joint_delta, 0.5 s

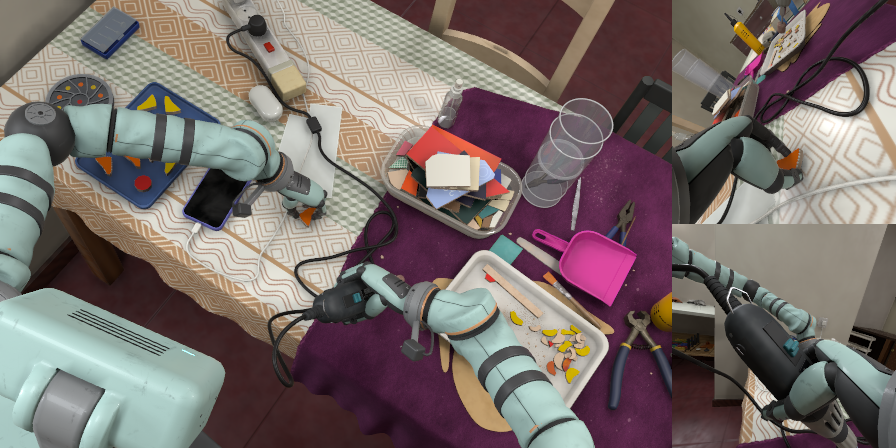R joints 102 60 -102 101 -13 43 111, 454 -27 151, -50 45 -74, 39 88 27, 17, tips 9 12 106, 16 45 102, 4 38 95. L joints 75 58 -73 91 96 -45 5, 584 141 13, 0 0 -100, -59 81 0, 10, tips 13 -24 104, 13 -55 105, 6 -37 58. Torso joints 170. Base. Camera 126 -202 1155, 38 23 -90, 63 -77 7

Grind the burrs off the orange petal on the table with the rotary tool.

R503501499501499500502485t502518499i501485493m501492492 L485426581350802289071490t501496499i500504499m500500499 B500500500
